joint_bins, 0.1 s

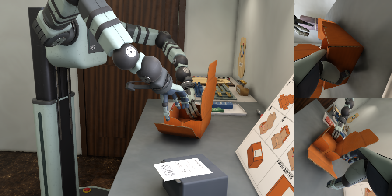R joints 123 33 0 90 -38 -29 -86, 528 -225 129, 17 18 -97, 24 95 22, 72, tips 13 -2 104, 17 81 107, 4 85 105, -10 85 102. L joints 79 42 73 95 20 5 -142, 538 96 20, 49 1 -87, -4 100 -1, 3, tips 12 -31 102, 20 -46 103, 4 -48 103, -10 -50 101. Torso joints 725. Base. Camera 736 -1059 390, -33 91 -25, 94 34 1

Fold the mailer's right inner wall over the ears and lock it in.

125 132 129 125 125 125 128 210 128 129 128 128 126 128 128 127 128 128 128 128 128 128 128 128 128 128 128 2 128 128 128 128 128 128 128 128 128 128 128 128 128 128 128 128
